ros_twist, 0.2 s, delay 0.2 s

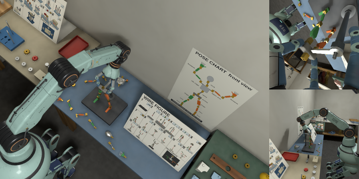R 464 -104 899, -54 -2 -84, 45 -86 -26, 94, tips 0 -35 145, 78 45 143, -34 20 147. Base. Camera -13 -545 2192, 40 21 -89, 62 -78 9

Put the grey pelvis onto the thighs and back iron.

twist: {linear: {x: 0.000, y: 0.000, z: 0.000}, angular: {x: 0.00, y: 0.00, z: 0.00}}
gripper: {position: 0.092}
thumb: {thumb_x: 0.000, thumb_y: -0.066, thumb_z: 0.008}
index: {index_x: 0.000, index_y: 0.000, index_z: 0.000}
middle: {middle_x: -0.049, middle_y: 0.045, middle_z: 0.010}
cmd_vel: {linear: {x: 0.000, y: 0.000}, angular: {z: 0.00}}
